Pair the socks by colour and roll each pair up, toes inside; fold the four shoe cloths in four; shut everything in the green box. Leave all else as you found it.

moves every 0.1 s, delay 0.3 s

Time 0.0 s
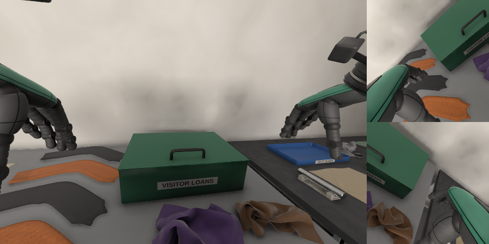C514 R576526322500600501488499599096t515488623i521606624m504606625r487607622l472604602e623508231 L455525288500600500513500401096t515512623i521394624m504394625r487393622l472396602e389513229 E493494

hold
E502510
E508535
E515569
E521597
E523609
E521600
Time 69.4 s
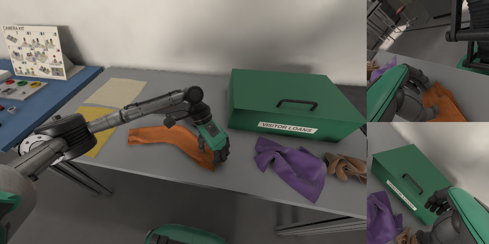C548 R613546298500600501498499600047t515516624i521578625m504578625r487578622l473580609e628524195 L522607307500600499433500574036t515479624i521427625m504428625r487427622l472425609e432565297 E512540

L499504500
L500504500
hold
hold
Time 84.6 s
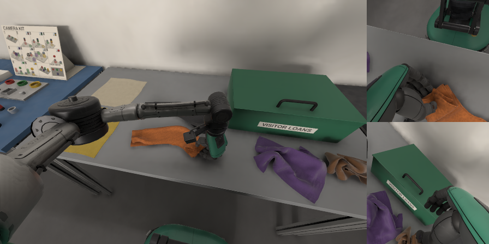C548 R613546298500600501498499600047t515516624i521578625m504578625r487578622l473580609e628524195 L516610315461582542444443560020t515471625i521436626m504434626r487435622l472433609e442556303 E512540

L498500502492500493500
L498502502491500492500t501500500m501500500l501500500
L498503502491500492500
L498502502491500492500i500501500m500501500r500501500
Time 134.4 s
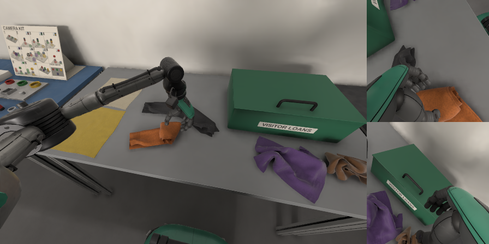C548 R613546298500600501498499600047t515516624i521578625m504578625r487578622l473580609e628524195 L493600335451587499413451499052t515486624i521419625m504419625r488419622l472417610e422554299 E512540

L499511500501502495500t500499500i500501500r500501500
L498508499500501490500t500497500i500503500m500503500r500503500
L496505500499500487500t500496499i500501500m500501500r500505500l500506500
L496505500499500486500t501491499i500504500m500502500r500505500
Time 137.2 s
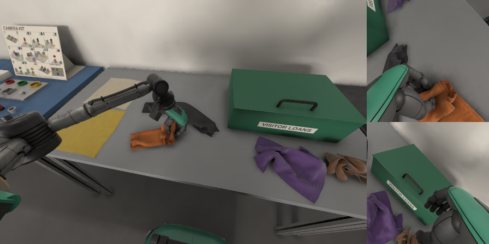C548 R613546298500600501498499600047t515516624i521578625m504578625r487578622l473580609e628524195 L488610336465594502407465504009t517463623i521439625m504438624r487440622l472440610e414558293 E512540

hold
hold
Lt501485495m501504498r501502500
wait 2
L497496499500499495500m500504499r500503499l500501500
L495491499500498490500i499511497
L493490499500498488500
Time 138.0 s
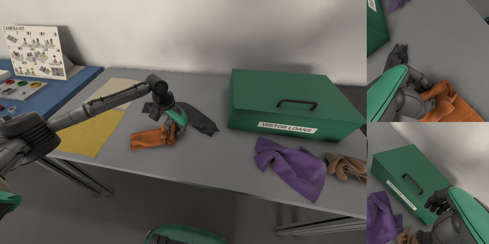C548 R613546298500600501498499600047t515516624i521578625m504578625r487578622l473580609e628524195 L488610336465594502406465503008t517463623i521439625m504439625r487442622l472441610e414559293 E512540

L492489500501498487500t500485494m500505498
L492489499501498487500l500501500
L491490499500497487500i500512496
L490491499500497487500
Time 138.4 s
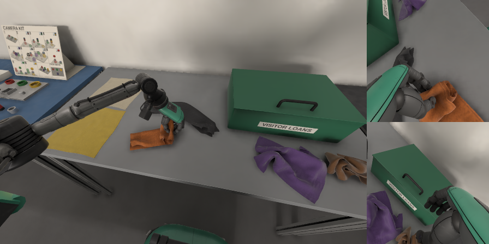C548 R613546298500600501498499600047t515516624i521578625m504578625r487578622l473580609e628524194 L487607335479598502402479501008t517462623i521439626m504440625r487443622l472442610e408558289 E512540

L489492498501498487500
L488493498501498487500
L487494498500498488500
L487495498500498488500
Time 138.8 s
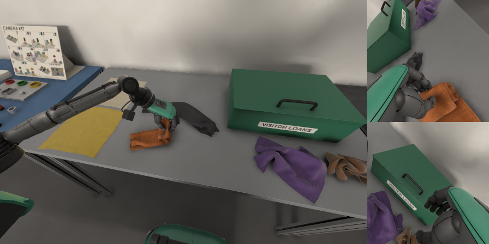C548 R613546298500600501498499600047t515516624i521578625m504578625r487578622l473580609e628524194 L484603335498600503400498497007t517461623i521438626m504440625r487443622l472443610e399557282 E512540

L487496498501498487500
L486497497501497487500
L486499497500497487500
L486500497500498487500
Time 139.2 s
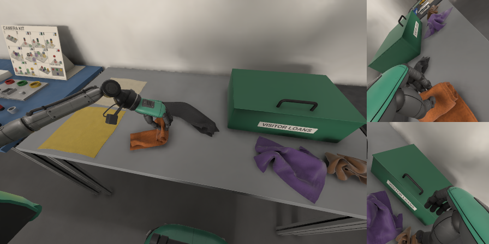C548 R613546298500600501498499600047t515516624i521578625m504578625r487578622l473580609e628524194 L478600334519598505402519494007t517461622i521438626m504440625r487443622l472443610e390554272 E512540

L486501498501498488500
L486502498501498488500
L486503498500498488500e493493489
L486505497500498487500
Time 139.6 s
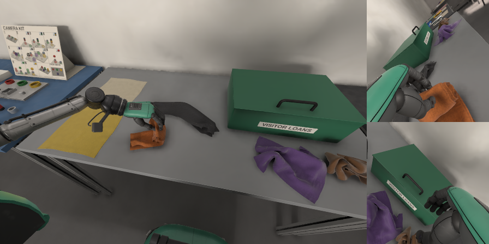C548 R613546298500600501498499600047t515516624i521578625m504578625r487578622l473580609e628524195 L474599333535594506407535492007t517461622i521438626m504440625r487443622l472443610e386551266 E512540

L487506497501498487500
L488507497501498487500
L489507498501497488500e500513489
L490508497500498488500e503521487
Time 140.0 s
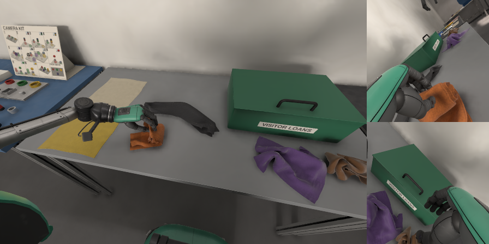C548 R613546298500600501498499600047t515516624i521578625m504578625r487578622l473580609e628524194 L469600332551585509415552489007t517461622i521438626m504440625r487443622l472443610e383549261 E512540

Re501503502 L491509497500498488500e504523488
L494506499501498492500
hold
hold
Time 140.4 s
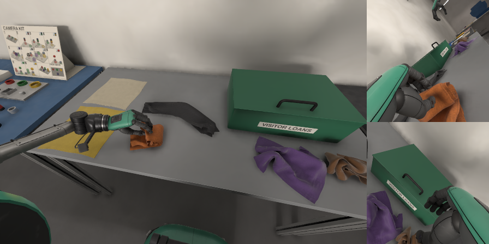C548 R613546298500600501498499600047t515516624i521578625m504578625r487578622l473580609e628524195 L464603332566574512427567487006t516461622i521438626m504440625r487443622l472443610e383554256 E512540

hold
hold
Lr500502500
hold
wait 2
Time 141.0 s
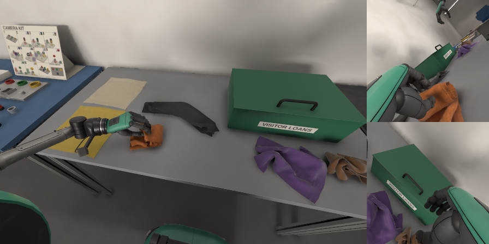C548 R613545298500600501498499600047t515516624i521578625m504578625r487578622l473580609e628524195 L464604331569571513430570487006t516461622i521438626m504440625r487443622l472443610e384557254 E512540

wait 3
L503501500
L507502501500501501500e504508501
L509502501e505510501
L508502501499500501500t501486495e504508500
L504502501499500502500t500491497i499509497m500503499r500499499l500498500e502505498
L500502500500500504500t499501501i499503499m500500499r500495499l500494500e501502499
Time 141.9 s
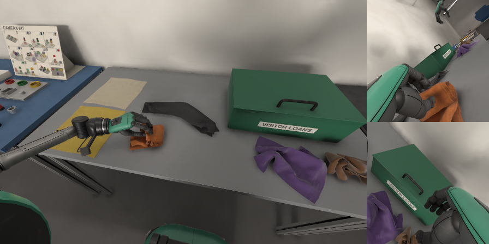C548 R613546298500600501498499600047t515516624i521578625m504578625r487578622l473580609e628524195 L466605332568572513429570488006t516461622i521438626m504440625r487444622l472443610e385560254 E512540

L499502499499500508500t499510502i500497500m500496500r501492499l499491500e498495500
L499501499497500513500t499508501i500499499m500498500r501494500l500494500
L498500500497500516500t499511501i500494500m500493501r500493500l501492500
L498500500497500518500t499506500i500497499m500498500r500498500l501498500
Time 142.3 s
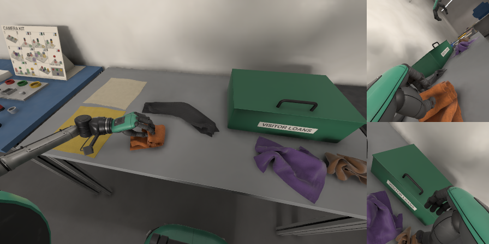C548 R613546298500600501498499600047t515516624i521578625m504578625r487578622l473580609e628524195 L467606332563577512425564487011t516465624i521438626m504438625r487439621l472438610e385561254 E512540

L498499500497500518500t500507500i500493500m500494500r500494500l500494500
L498498500497500518500t500501500i500498500m500499500r500498500l500498500
L499498500497500518500t500505500i500495500m500494500r500494500l500494500
L499498500497500518500t500502500i500498500r500497500
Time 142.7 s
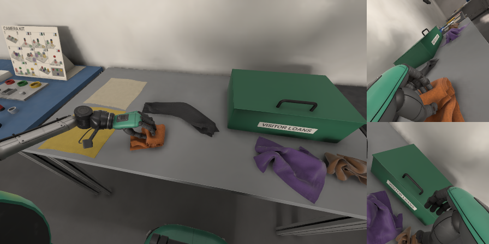C548 R613546298500600501498499600047t515516624i521578625m504578625r487578622l473580609e628524195 L465607332545589508412545484025t515474624i521433625m504434625r488434621l473432610e383554257 E512540

L499499500497500518500t500506500i500495500m500492500r500494500l500494500
L500499500497500519500t500502500i500498500m500496500r500498500l500498500
L500498500497500519500t500506500i500494500m500493499r500495500l500495500
L501498501497500518500i500495500m500494499
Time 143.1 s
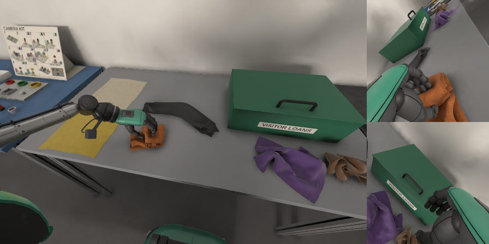C548 R613546298500600501498499600047t515516624i521578625m504578625r487578622l473580609e628524195 L464607331519598504403520483034t515477624i521428625m504428625r488428622l472426610e383550261 E512540

L502497501497500517500
L503495501497500516500i500498500
L503491501498500512500m500500501
L502487501499500507500
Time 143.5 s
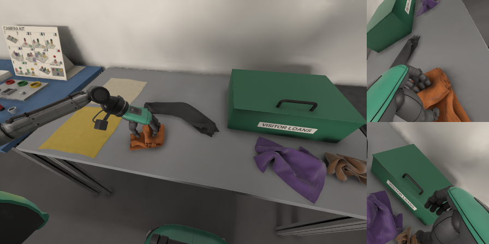C548 R613546298500600501498499600047t515516624i521578625m504578625r487578622l473580609e628524195 L463607331492600499402492482047t515483624i521422625m504420624r488423622l472421610e387552267 E512540

L502484500499500505500i500501500m500502501
L502483500499500504500i500502500m500503500
L502483500499500504500m500503500
L504484501499500504500i500501500r500499500l500499499
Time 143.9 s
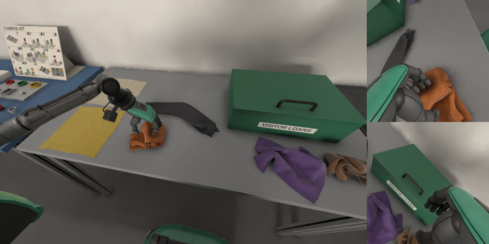C548 R613546298500600501498499600047t515516624i521578625m504578625r487578622l473580609e628524195 L463602332477597496404476482049t515484624i521421625m504419625r488423622l472421610e392555273 E512540

L512489502499500506500
L520495504499500508500t500501500i500499500m500499500r500498500l500498500
L525498504499500509500
L525498504499500509500t500502500
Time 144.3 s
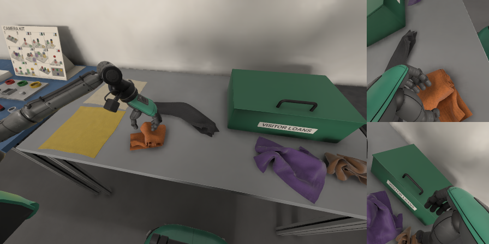C548 R613546298500600501498499600047t515516624i521578625m504578625r487578622l473580609e628524195 L464595332471595494406470482047t515484624i521422625m504422625r488422622l472420609e394555277 E512540

L524498504499500509500i500499500m500499500r500499500
L523499504499501508500
L514499502499501505500
L505499501500500502500
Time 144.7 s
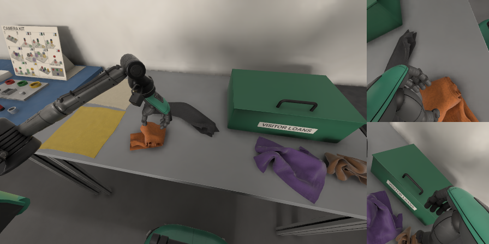C548 R613546298500600501498499600047t515516624i521578625m504578625r487578622l473580609e628524195 L475594334457590492412456483049t515485624i521421625m504421625r488421622l472418609e408558289 E512540

hold
hold
L500508499500501501500t501502500i500498500m500498500r500498500l500497500
L501516500499502502500i500497500m500497500r500497500
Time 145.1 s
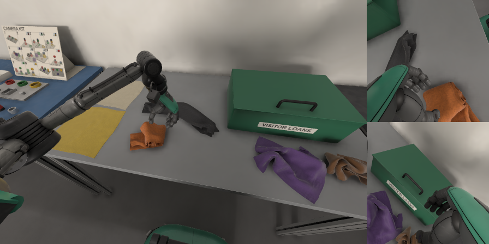C548 R613546298500600501498499600047t515516624i521578625m504578625r487578622l473580609e628524195 L479594334452588492414452484050t514486624i521421625m504421625r488420622l472418609e414559292 E512540

L501520500499502503500t500504500i500496500m500496500r500496500l500496500
L501519501500502503500t500502500i500498500m500498500r500498500l500499500
L501519500500502503500t500505500i500496500m500496500r500496500l500496500
L501517500t500502500i500498500m500498500r500498500l500499500
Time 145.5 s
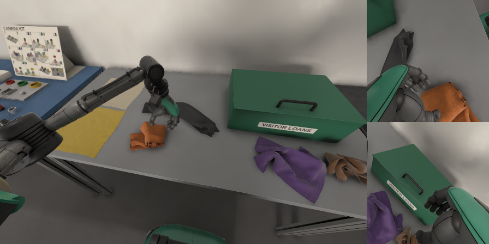C548 R613546298500600501498499600047t515516624i521578625m504578625r487578622l473580609e628524195 L479599334450586492415449486055t515488624i521418625m504418625r487417622l472415609e415560292 E512540

L500512500501501497500
L498507500501501492500t500499500r500502500l501502500
L496505499501500489500t500494500i500503500m500501500
L496505499501500488500t500497500m500502500r500502500l500501500
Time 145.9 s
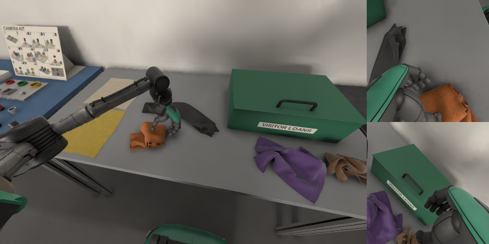C548 R613546298500600501498499600047t515516624i521578625m504578625r487578622l473580609e628524195 L479606335449586493415448488061t515491624i521415625m504415625r487415622l472413610e415562291 E512540

L497505500502500489500t500496500r500505500l500505500
L497504500502500489500t500491500i500505500m500504500r500506500l500506500
L497505499501500489500t500501500i500501500m501500500r500503500l500502500
L497505499501500490500t500495500i500504500m500502500r500504500l500503500
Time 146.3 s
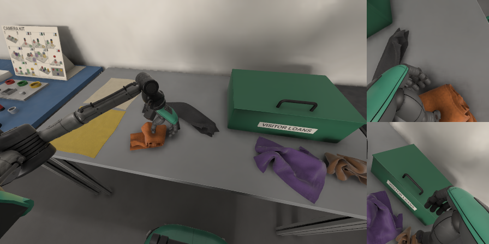C548 R613546298500600501498499600047t515516624i521578625m504578625r487578622l473580609e628524195 L479609335462592495409461487055t515488624i521418625m504416625r487417622l473414610e410563287 E512540

L497503499t500501500i500502500m500502500r500501500l500501500
L498502500500500501500t500497500m500501500r500503500l500504500
L498502500499500504500t501491499i500504500m500503500r500503500l500503500
L498502500499500505500t501487498i500506499m500504499l500503500
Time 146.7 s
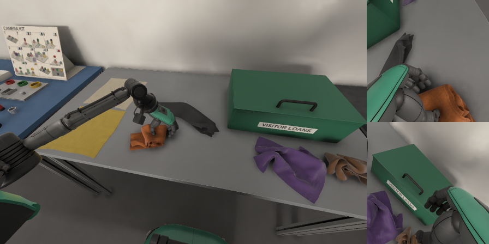C548 R613546298500600501498499600047t515516624i521578625m504578625r487578622l473580609e628524195 L478610335476597497404475486050t515484624i521421625m504418625r488422622l473420610e404564282 E512540

L497502499499500505500t501482497i500509499m500506499r500503500l500503500
L498502499499500505500t501482496i500510498m500506499r500504500l500504500
L498501499499500504500t501485497i500509499m500506500r500505500l500504500
L498501500499500504500t501489498i500507499m500506500r500505500l500505500
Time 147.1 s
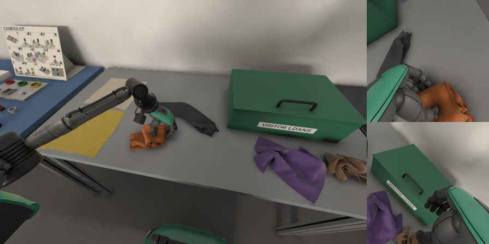C548 R613546298500600501498499600047t515516624i521578625m504578625r487578622l473580609e628524195 L477611335470595496406469487033t515474623i521428625m504423625r488426622l472424610e405564283 E512540

L498501500500500505500i500506499m500505499r500505500l500505500
L498501500500500505500t501494498i500505499m500505499r500505500l500505500
L498501499499500504500t501494498i500505499m500505499r500505500l500505500
L497501500499500504500m500504500r500504500
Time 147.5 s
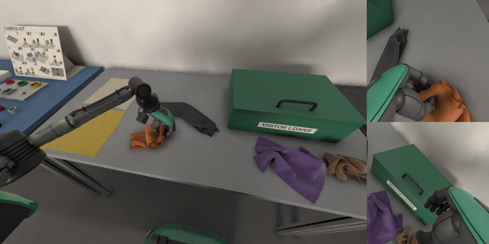C548 R613546298500600501498499600047t515516624i521578625m504578625r487578622l473580609e628524195 L476611334464593495408463487011t516460621i521437623m504431624r488431622l472430610e406564284 E512540

L498501500500500504500i500505499r500503500l500503500
L498500499500500504500t501494498m500502500r500503500
L498500499t501493498i499506499m500502500l500502500
L498500500500500500500m500502500r500502500
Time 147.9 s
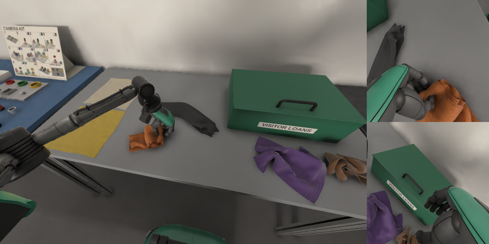C548 R613546298500600501498499600047t515516624i521578625m504578625r487578622l473580609e628524195 L475611334459591495410458487007t516459620i521439623m504435623r488436622l472434610e408563285 E512540

L498500500500500498500t501492498m500502500r500502500l500502500
L498500500500500497500t501491497i500507498m500503499r500502500
L498500500r500502500l500502500
L499499500500500498500t501491497i500508498m500503500r500502500
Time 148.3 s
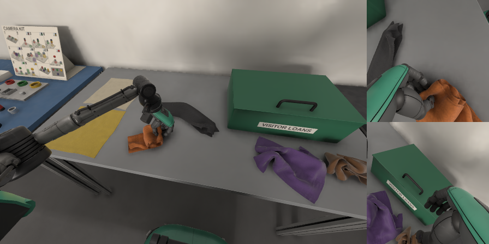C548 R613546298500600501498499600047t515516624i521578625m504578625r487578622l473580609e628524195 L474611334457590494411457487006t516459621i520440624m504437624r488439622l472437610e408563286 E512540

hold
Ll500501500
Lt501490496i500509497m500503499r500502500l500502500
Lt501489496
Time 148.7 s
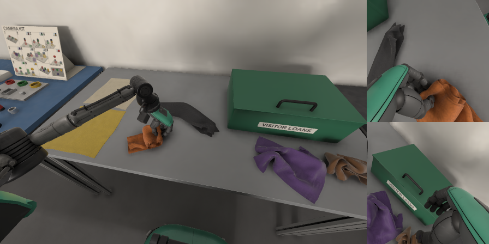C548 R613546298500600501498499600047t515516624i521578625m504578625r487578622l473580609e628524195 L474610334460591495409460487005t516459621i521440624m504438624r487440622l472439610e406563285 E512540

Lm500503499
Lm500503499
Lr500502499
hold
Lm500503499
hold
Li499510497
hold
Ll500501500
Lm500503499
Lt501488496
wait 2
L498495499501500495500t501488495i500511497m501504499r500502500l501501500
L496490499502499490500
L494488499502499488500
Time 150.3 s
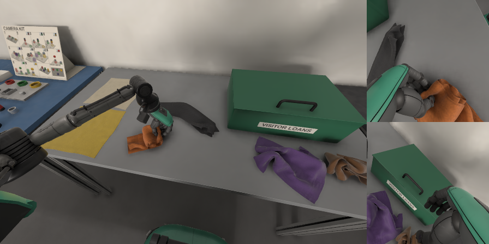C548 R613546298500600501498499600047t515516624i521578625m504578625r487578622l473580609e628524195 L474610334460591495409460487004t516458622i521440625m504439624r487443622l472442610e407563285 E512540

L493488499501500487500t501487495m500504498r500502500e480490486
L492489498501500487500i499511496l500501500
L492490498502499488500
L491491498502500488500i499512496m500504499
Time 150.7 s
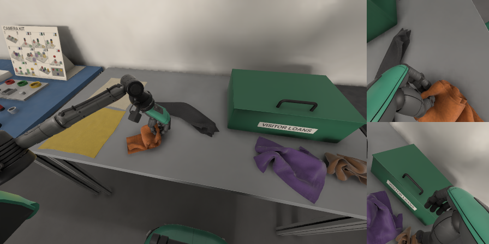C548 R613546298500600501498499600047t515516624i521578625m504578625r487578622l473580609e628524195 L473607334473596497405473486003t516458622i522440626m505440625r487444622l473443610e399560279 E512540

L490491498501500488500
L489492497501500488500
L488493497502500488500m500505498
L487494497502499488500
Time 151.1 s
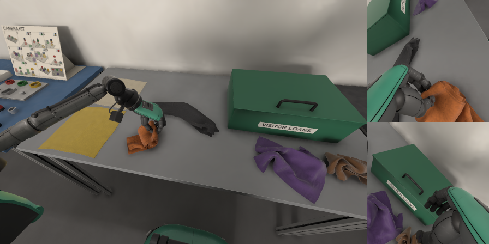C548 R613546298500600501498499600047t515516624i521578625m504578625r487578622l473580609e628524195 L470603333489599499402489485003t516458622i521440626m504440625r487445622l473443610e393557274 E512540

L487495497501499488500
L487497497501500488500t501486495
L486498497501500488500
L486499497501499488500r500501500
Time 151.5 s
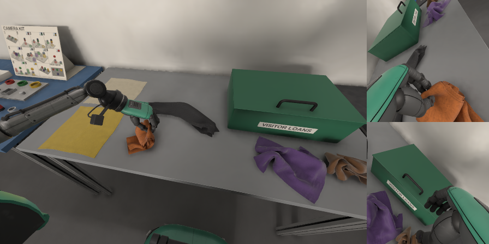C548 R613546298500600501498499600047t515516624i521578625m504578625r487578622l473580609e628524195 L465600332509600502402509485003t516458622i521440626m504440625r487445622l473443610e385550264 E512540

L486500497502499488500r500502500l500501500
L486501497502500488500i499513495
L486503497502500488500
L487504497501500488500
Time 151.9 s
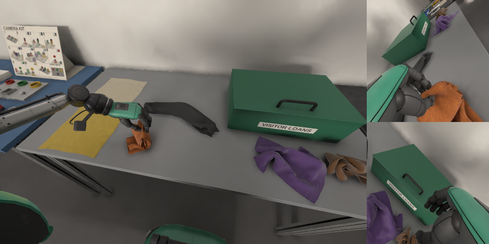C548 R613546298500600501498499600047t515516624i521578625m504578625r487578622l473580609e628524195 L461598331527596504405527485003t517458623i521440626m504440625r487445622l473443610e381542258 E512540

L487505497501500488500
L488506497502500488500
L489507497502500488500e500510496
L490508497502500488500e501524491
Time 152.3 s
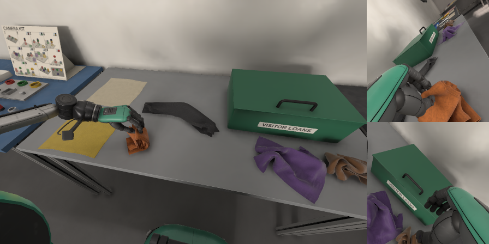C548 R613546298500600501498499600047t515516624i521578625m504578625r487578622l473580609e628524195 L456599330541591507410542486003t517458623i521440626m504440625r487446622l473444610e379539256 E512540

L490509497501500489500e502529489
L494506499501500493500e502520492
Le501508497
L500500500
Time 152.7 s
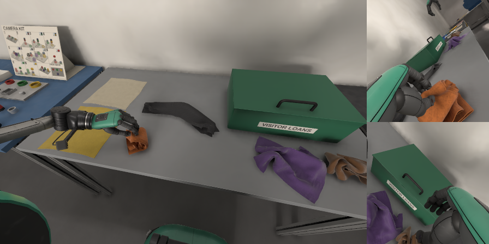C548 R613546298500600501498499600047t515516624i521578625m504578625r487578622l473580609e628524195 L452602329557582510419558487003t517458623i521440626m504440625r487446622l473444610e379542253 E512540

hold
hold
hold
hold
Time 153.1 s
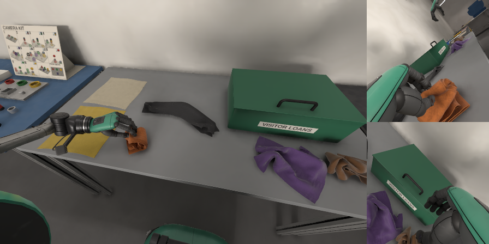C548 R613545298500600501498499600047t515516624i521578625m504578625r487578622l473580609e628524195 L450603328562578510423563488003t517458623i521440626m504440625r487446622l473444610e380547252 E512540

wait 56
L497499500500500501500
L494500499499500502500e499497498
L493500498499500502500e499498497
L493500498500500502500e499498497
L493501499500500503500e499497499
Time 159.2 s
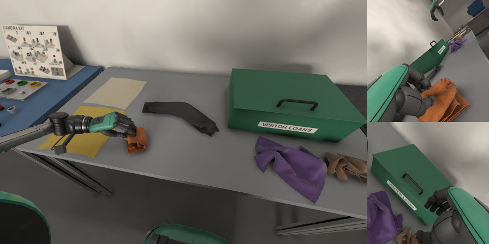C548 R613546298500600501498499600047t515516624i521578625m504578625r487578622l473580609e628524195 L449603328561579510422562488003t517458623i521440626m504440625r487446622l473444610e380546251 E512540

L493501499499500504500i499513496e499497499
L494500499499499505500t500492497i499510497m500503499r500499499l500498500e498493499
L497500499499500507500t499502500i500504499m500501500r500495499l500495500e498490500
L498501499498500511500t499511501i500497499m500496500r501492499l501495499e498488501
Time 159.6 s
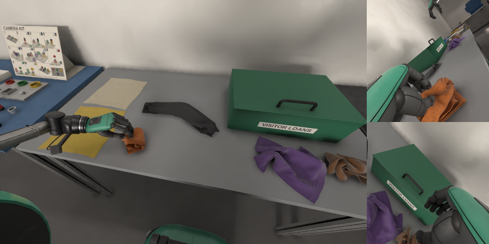C548 R613546298500600501498499600047t515516624i521578625m504578625r487578622l473580609e628524195 L446603328557581509420558487003t517458623i521440626m504440625r487446622l473444610e379545250 E512540

L497500500498500514500t499508501i500499499m500499500r500494500l500494500
L497501500497500516500t499513501i500493500m500493500r500492500l500493500
L497500500497500517500t499505501i500496500m500498500r500496500
L497499500498500517500t500507500i500491500m500494500r500493500l500492500
